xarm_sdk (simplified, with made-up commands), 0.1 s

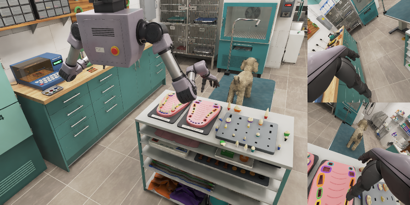R 420 -450 207, 0 0 -100, 87 -50 0, 96, tips 15 -12 123, 26 105 124, 5 106 125, -16 106 122, -40 102 103. L 445 380 298, 0 0 -100, -100 0 0, 96, tips 15 12 123, 26 -105 124, 5 -106 125, -16 -106 122, -40 -102 103. Base. Camera -957 -610 922, 79 33 -52, 36 -93 -5
right.set_servo_cartesian([420.0, -450.1, 207.4, 179.9, -0.1, 60.1])
right.set_gripper_position(850)
right.move_thumb(15.0, -12.1, 123.1)
right.move_index(25.9, 105.5, 124.4)
right.move_middle(5.0, 105.9, 125.3)
right.move_ring(-16.1, 106.1, 121.8)
right.move_little(-39.7, 102.0, 103.2)
left.set_servo_cartesian([444.6, 380.3, 297.6, -180.0, 0.0, -90.0])
left.set_gripper_position(850)
left.move_thumb(15.0, 12.0, 123.1)
left.move_index(25.9, -105.4, 124.4)
left.move_middle(5.0, -106.2, 125.3)
left.move_ring(-16.1, -106.3, 121.7)
left.move_little(-39.7, -102.0, 103.2)
base.move(0.0, 0.0, 0.0)

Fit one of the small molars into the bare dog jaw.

right.set_gripper_position(737)
right.move_thumb(15.0, -12.0, 123.1)
right.move_index(25.9, 105.4, 124.4)
right.move_middle(5.0, 60.6, 107.3)
right.move_ring(-12.6, 65.9, 111.3)
right.move_little(-33.7, 75.0, 107.2)
left.set_servo_cartesian([444.6, 380.3, 297.7, -180.0, 0.0, -90.0])
base.move(0.1, 0.0, 0.0)
